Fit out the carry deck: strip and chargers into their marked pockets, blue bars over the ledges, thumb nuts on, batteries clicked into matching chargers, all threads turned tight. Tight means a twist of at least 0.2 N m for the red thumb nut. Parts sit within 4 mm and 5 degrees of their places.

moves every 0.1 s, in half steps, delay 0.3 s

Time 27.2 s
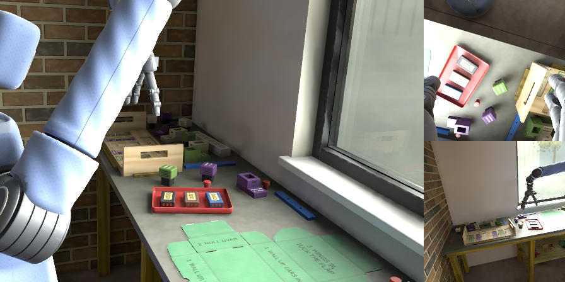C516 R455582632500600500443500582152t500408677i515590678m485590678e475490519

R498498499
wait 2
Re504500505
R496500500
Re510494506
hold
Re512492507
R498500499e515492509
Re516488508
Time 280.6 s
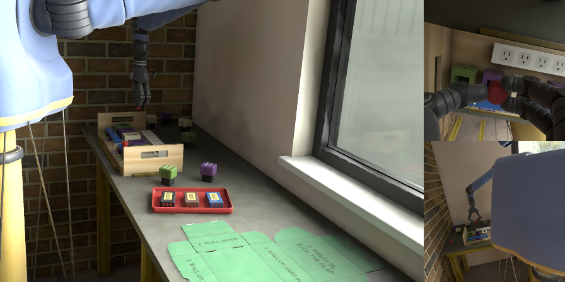C516 R430617781499600500550500414014t500481658i515517660m485519660e505482721

R470526468501470498500
R465530465501466498500
R462532466500466500500
R463532464500466500500t500511495i500491496m500487493e491518518
R465532465500466500500i500492496m500488493e491518518
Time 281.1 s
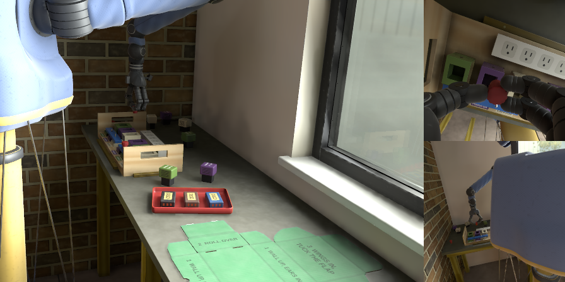C516 R425622777500600500564500423014t500481658i515517660m485519660e503485724

R463532464500466500500t500512494i500491495m500487492e490522520
R465532465500468500500t500511495i500492496m500488493
R467530466500470500500t500512494i500491496m500487493
R469528467500470500500t500511495i500492497m500488494
R475520476500478500500t500510495i500493497m500489494
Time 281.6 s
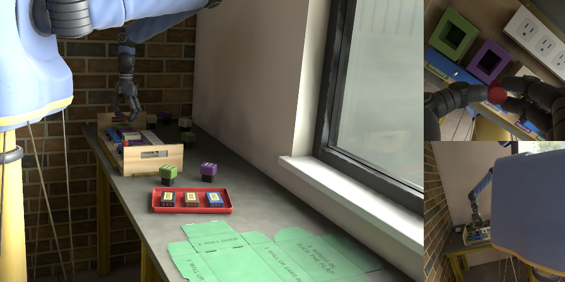C516 R415632767500600500585500448014t500481658i515517660m485519660e499489731

R483512482500482500500e508536498
R491504492500470500500e516540489
R496500495500452500500
R498498499500434500500t500512494i500491495m500487493
R497498501500418500500t500514493i500490495m500486493
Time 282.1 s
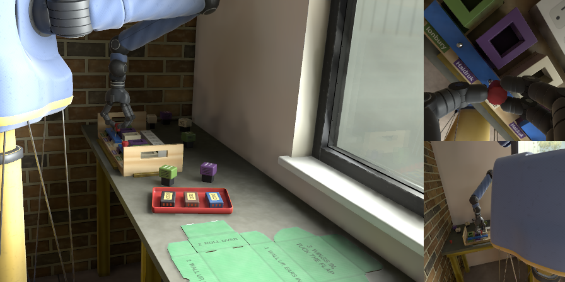C516 R409639760500600500596500470014t500481658i515517660m485519659e497497736

R497496501502412501500t500515492i500488494m500485492e500490496
R497496498502416501500
R497496498500428500500
R498498499501444498500i500489495
R498498499500470500500
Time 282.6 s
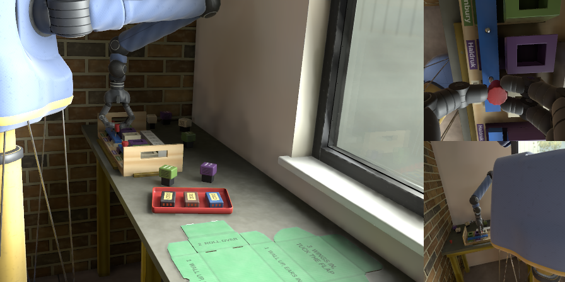C516 R408639760500600500596500528014t500481658i515517660m485519659e497498736

R497498498500490500500
Rt500513493i500490495m500486492
Rt500510496i500493497m500489495
hold
Rt500510495m500489494
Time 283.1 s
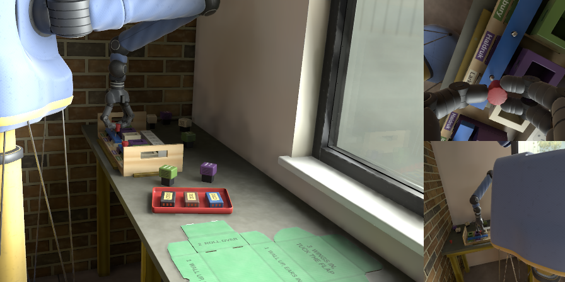C516 R408639760500600500570500571014t500481658i515517660m485519659e497496736

hold
R496498500
hold
hold
hold
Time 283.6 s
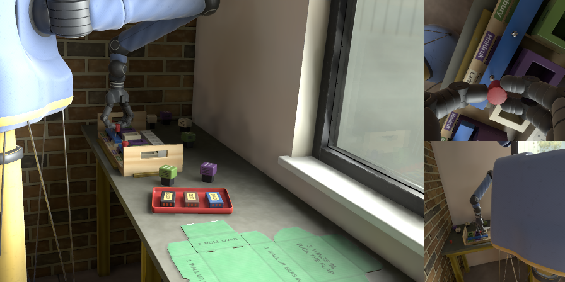C516 R408639760500600500570500571014t500481658i515517660m485519659e497496736

R490504497
R484510495
R486508496
hold
hold
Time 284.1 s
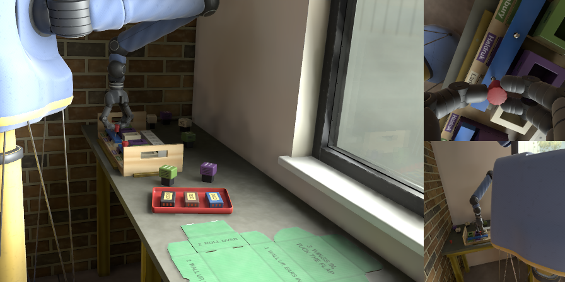C516 R408640760500600500570500571014t500481658i515517660m485519659e496497737

R498496499
R498498499e501494498
R498504499e501502498
R498510499
R499514497
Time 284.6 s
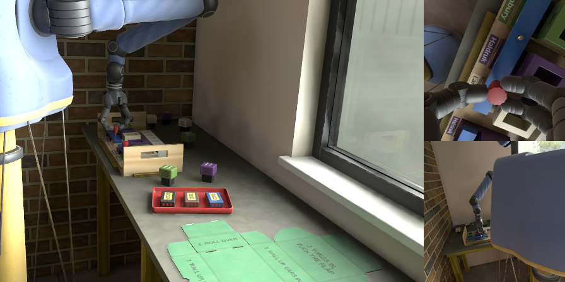C516 R406641759500600500570500571014t500481658i515517660m485519659e495498738

R498510499
R497506498
Rt500512494i500492496m500488494
Rt500513493i500491495m500487493
Rt500515492i500489495m500486493
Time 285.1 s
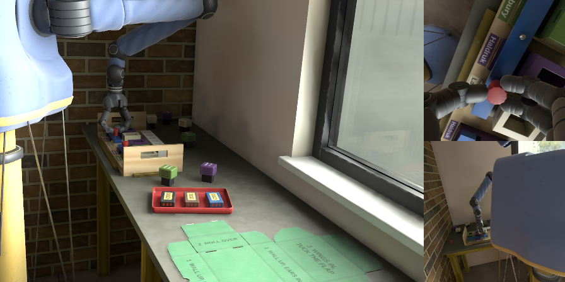C516 R406644759500600500570500571014t500481658i515517660m485519659e495500739

R498498499500506500500t500516491i500489494m500485492
R498498499500540500500
R498498499500576500500e511514490
R498498499500592500500
R498498499500594500500e511514490
R498498499500594500500
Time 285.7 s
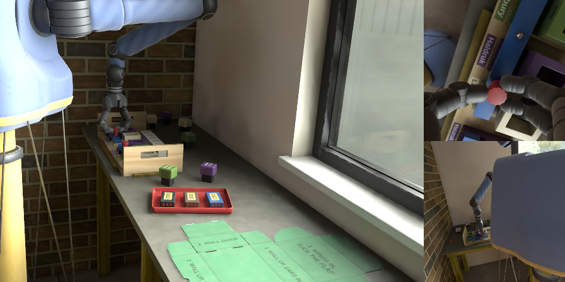C516 R406644759500600500579500561014t500481658i515516660m485519659e495501739

R498498499500594500500
R498498499500596500500e507514492
R498498499500596500500
R498498499500594500500
R499498497500594500500e508516491
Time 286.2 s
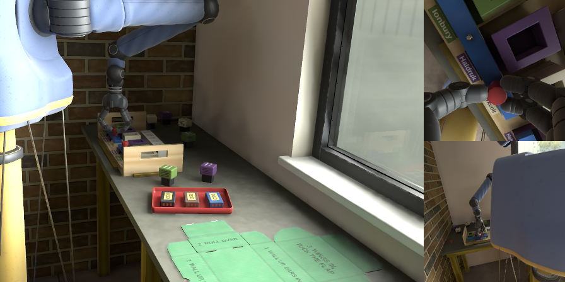C516 R406644760500600500597500477014t500481658i515516659m485519659e497505737

R499498497498594499500
R498498496498594499500
R498498496500596500500e509518489
R498498496500596500500
R498498496500594500500
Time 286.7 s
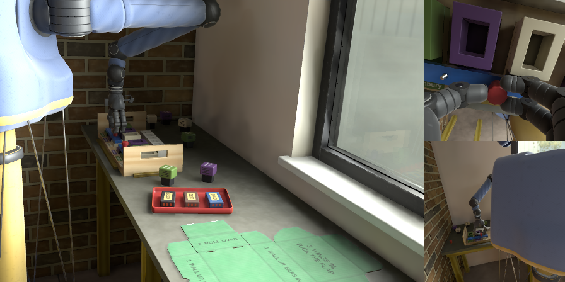C516 R407645761500600500542500409014t500481658i515516659m485519659e498508736

R497498498500594500500e508512491
R495498497498594499500
R495498497498594499500
R495498497500596500500
R495498497501596498500
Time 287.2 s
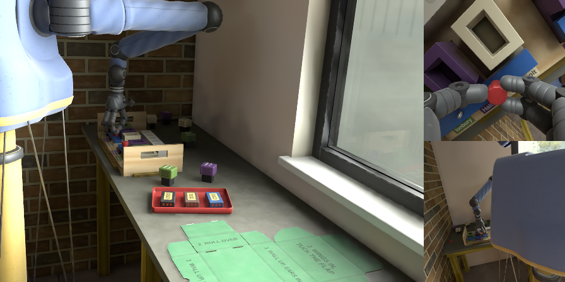C516 R408645760500600500455499411014t500481658i515516659m485519659e500512733

R495498497500594500500
R494498499500594500500e503502495
R494498499498594499500
R494498499498594499500
R494498499500594500500e509514489
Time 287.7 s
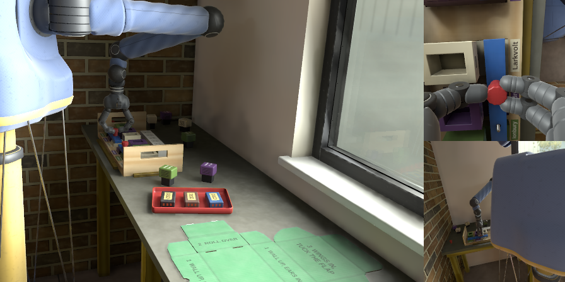C516 R408645760499600500402499481014t500481658i515516659m485519659e502517731

R494498499500594500500
R495498501500596500500
R495498501500596500500e508512491
R496498500500594500500
R495498501500594500500e504510493
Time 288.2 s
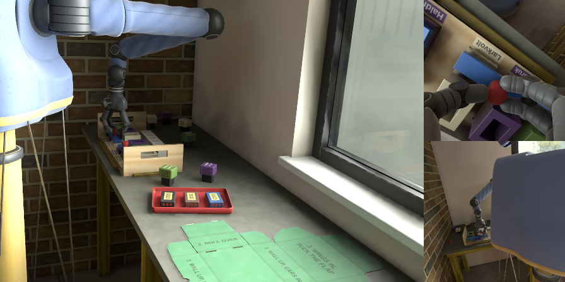C516 R407645759500600500424500565014t500481658i515516659m485519659e503519730

R496498500500582500500
R497498501500546500500
hold
R497498501500502500500
hold
